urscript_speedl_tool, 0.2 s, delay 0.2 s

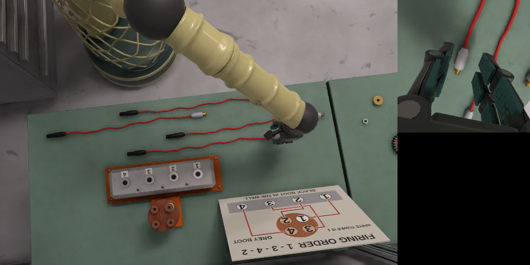R 276 1102 196, -1 100 0, -13 0 99, 38. Camera 1175, 0 98 18, 100 0 0

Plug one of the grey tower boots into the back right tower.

speedl(in_tool([0.004, 0.002, 0.077, 0.00, 0.00, 0.02]), a=5)
rq_move(191)
